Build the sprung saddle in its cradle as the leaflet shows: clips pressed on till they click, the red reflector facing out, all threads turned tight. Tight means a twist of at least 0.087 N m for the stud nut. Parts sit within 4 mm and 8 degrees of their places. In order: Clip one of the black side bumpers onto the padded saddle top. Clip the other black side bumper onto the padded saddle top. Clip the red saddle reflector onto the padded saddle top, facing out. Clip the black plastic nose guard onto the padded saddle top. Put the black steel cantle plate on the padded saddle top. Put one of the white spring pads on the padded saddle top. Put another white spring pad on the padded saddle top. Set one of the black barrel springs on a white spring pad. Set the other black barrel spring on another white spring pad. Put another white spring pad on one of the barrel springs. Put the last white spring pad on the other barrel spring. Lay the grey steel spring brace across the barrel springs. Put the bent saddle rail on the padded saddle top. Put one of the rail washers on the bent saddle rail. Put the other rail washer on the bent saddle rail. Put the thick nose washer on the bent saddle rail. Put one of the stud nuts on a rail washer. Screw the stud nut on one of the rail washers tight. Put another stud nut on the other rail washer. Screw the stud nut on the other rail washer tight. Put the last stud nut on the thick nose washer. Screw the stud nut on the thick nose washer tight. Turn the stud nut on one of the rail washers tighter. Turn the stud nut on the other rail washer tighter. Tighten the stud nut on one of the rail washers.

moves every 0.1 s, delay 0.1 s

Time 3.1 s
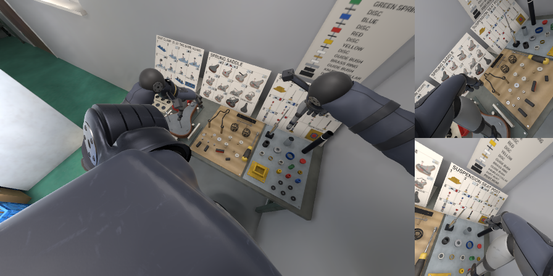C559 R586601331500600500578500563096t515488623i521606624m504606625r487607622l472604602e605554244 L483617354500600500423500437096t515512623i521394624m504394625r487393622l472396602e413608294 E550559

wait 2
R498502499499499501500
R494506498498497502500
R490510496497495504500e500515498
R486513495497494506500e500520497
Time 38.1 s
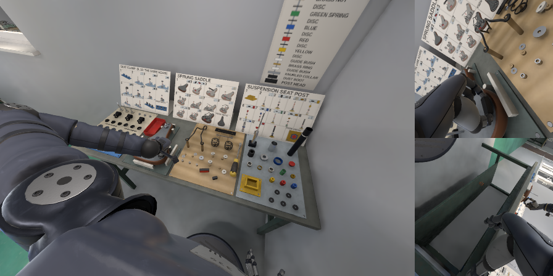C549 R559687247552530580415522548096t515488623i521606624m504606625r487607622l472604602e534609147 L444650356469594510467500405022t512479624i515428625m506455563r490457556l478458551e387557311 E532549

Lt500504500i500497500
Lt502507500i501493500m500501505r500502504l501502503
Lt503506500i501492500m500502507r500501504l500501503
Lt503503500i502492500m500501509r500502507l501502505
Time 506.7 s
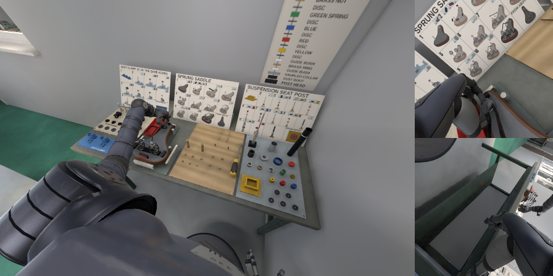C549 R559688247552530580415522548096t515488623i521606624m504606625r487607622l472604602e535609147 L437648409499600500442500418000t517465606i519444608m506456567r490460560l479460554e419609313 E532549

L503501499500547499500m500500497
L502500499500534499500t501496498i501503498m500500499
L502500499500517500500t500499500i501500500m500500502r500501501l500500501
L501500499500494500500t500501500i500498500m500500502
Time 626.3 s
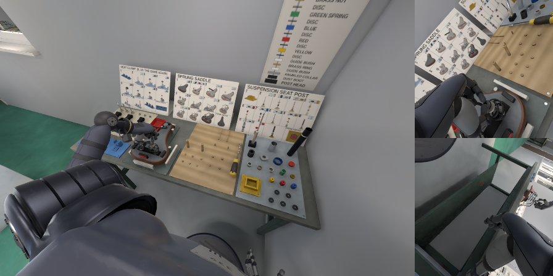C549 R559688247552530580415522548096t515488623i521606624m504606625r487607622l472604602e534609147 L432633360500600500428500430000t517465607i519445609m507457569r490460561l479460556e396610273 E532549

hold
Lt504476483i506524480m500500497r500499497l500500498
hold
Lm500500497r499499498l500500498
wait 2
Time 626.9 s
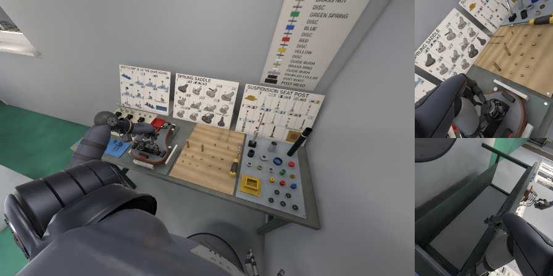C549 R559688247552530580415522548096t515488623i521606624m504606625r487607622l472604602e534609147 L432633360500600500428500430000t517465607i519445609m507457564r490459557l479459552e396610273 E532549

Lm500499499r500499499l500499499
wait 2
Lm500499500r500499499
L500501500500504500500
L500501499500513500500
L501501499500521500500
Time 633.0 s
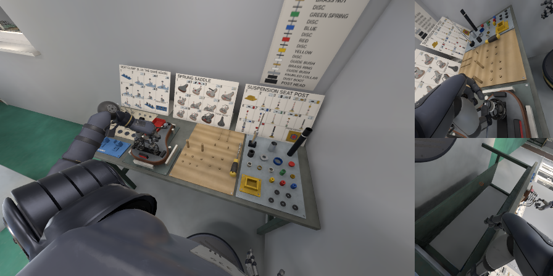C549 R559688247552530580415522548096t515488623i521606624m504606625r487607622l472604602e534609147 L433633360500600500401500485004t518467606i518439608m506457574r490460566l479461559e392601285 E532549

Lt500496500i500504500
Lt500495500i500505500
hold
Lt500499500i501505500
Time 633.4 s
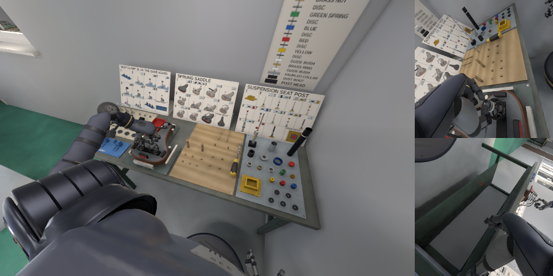C549 R559688247552530580415522548096t515488623i521606624m504606625r487607622l472604602e534609147 L433633360500600500402500482000t518464607i518441608m506457574r490460566l479461559e392602284 E532549

Lt500503499i500503500
Lt501494495i502508495m500500499r500500499l500500499
Lt502484489i503516488m500500497r500500497l500500497
L500500500t503477485i505521483l501500497
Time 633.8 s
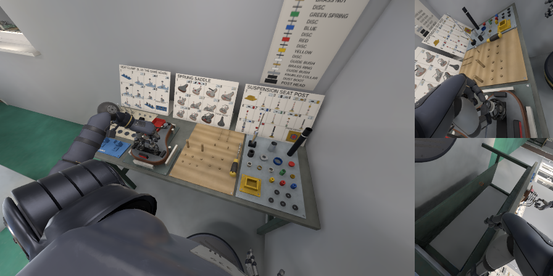C549 R559688247552530580415522548096t515488623i521606624m504606625r487607622l472604602e534609147 L433633360500600500402500482000t518465606i519444608m506457573r490460565l479461558e392602284 E532549

Lm500500497r500500497
Lt503476484i505523482m500500497r500500497l501499497
Lm500500497
Lm500500497r500500497
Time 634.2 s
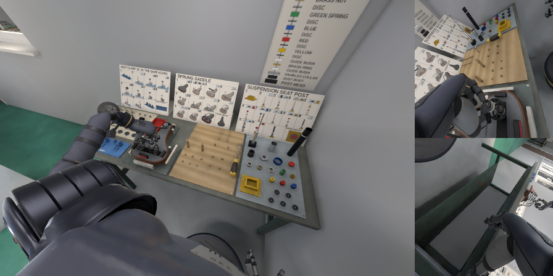C549 R559688247552530580415522548096t515488623i521606624m504606625r487607622l472604602e534609147 L433633360500600500402500482000t517464607i519444609m506457569r491460561l479460555e392602285 E532549

L500501500m500500497r499500497l500500498
hold
Lt504476483m500500497r500499497l500500498
hold
hold
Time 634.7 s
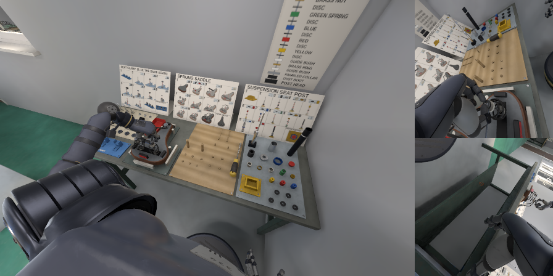C549 R559688247552530580415522548096t515488623i521606624m504606625r487607622l472604602e534609147 L433633360500600500402500482000t517464607i518444609m506457564r491459557l479460552e392602285 E532549

Lm500499499r499499499l500499499
hold
hold
Lm500499499r500498499l500499499
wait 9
L500501500500509500500
L500501500500519500500
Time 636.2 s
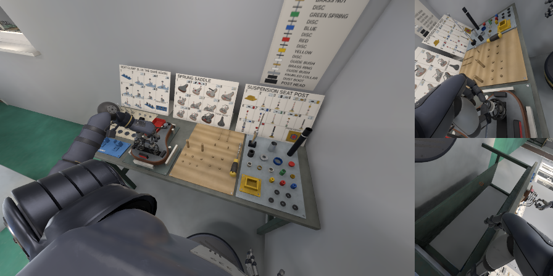C549 R559688247552530580415522548096t515488623i521606624m504606625r487607622l472604602e534609147 L433633360500600500401500487000t518464607i518444609m506455563r490457556l478458550e392601286 E532549

L501501500500524500500
L501501499500525500500
L501501499500525500500
L501501498500525500500
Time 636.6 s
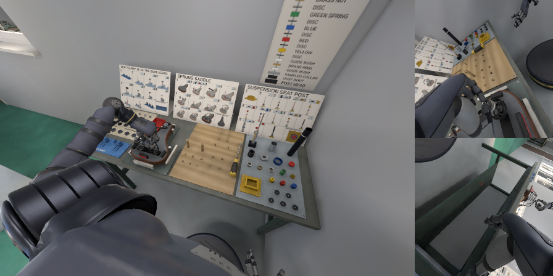C549 R559688247552530580415522547096t515488623i521606624m504606625r487607622l472604602e534609147 L433633360500600500402500522000t520464607i518444609m506455563r490457556l478458550e391596294 E532549

L501501498500525500500e498482519
L500501497499525500500e495474520
L500501497499525500500e496473520
L500501497500523500500e497473519
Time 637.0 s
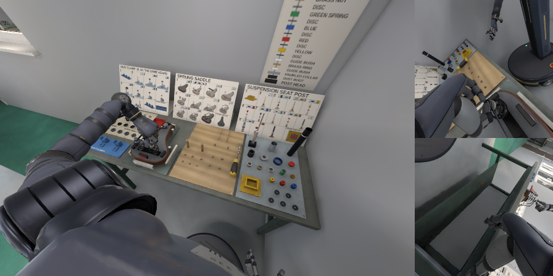C549 R559688247552530580415522548096t515488623i521606624m504606625r487607622l472604602e534609147 L433633359500600500417500555000t521465607i518444609m506455563r490457556l478458550e390586303 E532549

L499501497500515500500
Lt499476482
hold
hold
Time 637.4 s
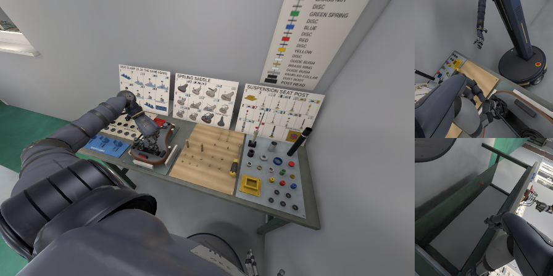C549 R559687247552530580415522547096t515488623i521606624m504606625r487607622l472604602e534609147 L433633359500600500424500566000t521464607i518444609m506455563r490457556l478458550e390582306 E532549

L499501498
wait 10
Lt499476481
hold
hold
hold
hold
hold
hold
hold
hold
hold
L500500499
hold
hold
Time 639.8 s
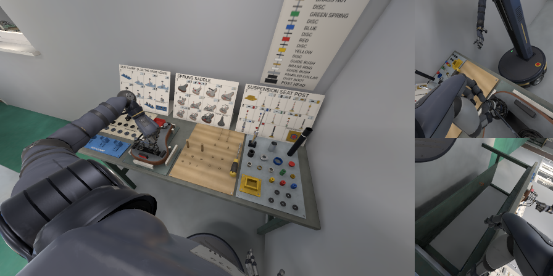C549 R559687247552530580415522548096t515488623i521606624m504606625r487607622l472604602e534609147 L433633359500600500425500566000t520464607i518444609m506455563r490457556l478458550e390582306 E532549

hold
L500500500
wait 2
Lt499476481i506523480
hold
Lt498486490i503515490
Lt501499499i500502499
Lt502502500i500499500
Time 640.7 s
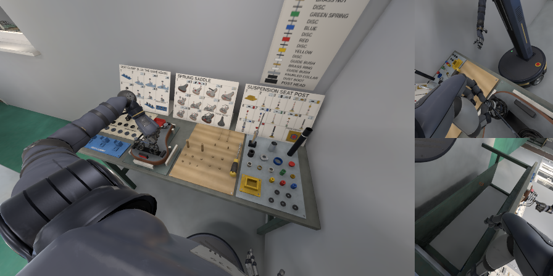C549 R559687247552530580415522548096t515488623i521606624m504606625r487607622l472604602e534609147 L433633360500600500424500566000t518464607i519444609m506455563r490457556l478458550e390582306 E532549

Lt502503500i499497500
Lt501504500i499495500
Lt500506500i499493500m500501503r500501502l500501501
Lt499503500i500495499m500501507r500504504l501502505
Lm500502507r500501505l500501504
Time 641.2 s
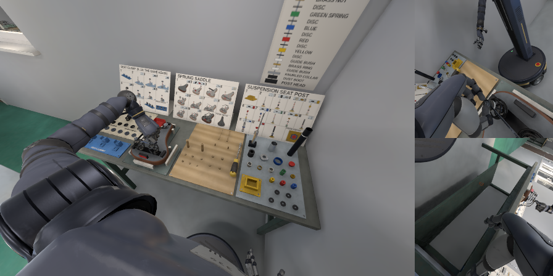C549 R559687247552530580415522548096t515488623i521606624m504606625r487607622l472604602e534609147 L433633360500600500424500566007t519469607i518438609m506456564r490457557l478459551e390582306 E532549

Li500500499m500501507r500501503l501502504
Lt499499500m500500505r500499505l500501504
L500499499l501501504
L500497498t499499499l500500504
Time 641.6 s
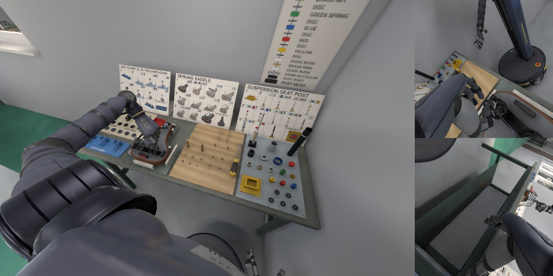C549 R559687247552530580415522548096t515488623i521606624m504606625r487607622l472604602e534609147 L433633360500600500424500566007t518469607i518437608m506457572r490459562l478461557e390582306 E532549

L500495498m500500501r500500502
L500493499m500500501e497492501
L500494500r500501501e497490502
Lr500501501
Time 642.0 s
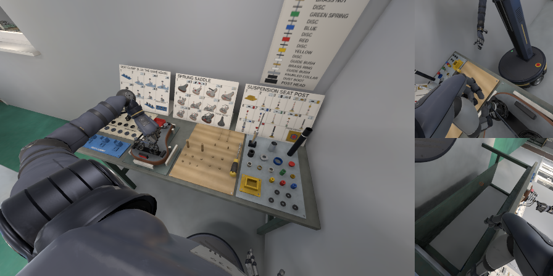C549 R559687247552530580415522548096t515488623i521606624m504606625r487607622l472604602e534609147 L433630359500600500424500566006t518468606i518437608m506457574r490459565l478461560e389579306 E532549

L500499500
hold
hold
L499498500500496500500
L498496501500490500500
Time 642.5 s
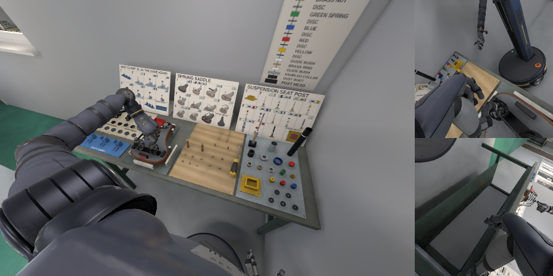C549 R559687247552530580415522548096t515488623i521606624m504606625r487607622l472604602e534609147 L433630359500600500424500566006t517468606i518437608m506457574r490460566l478461560e389579306 E532549

L496495501500484500500
L494495501500480500500
L493496501500476500500
L492496503500472500500
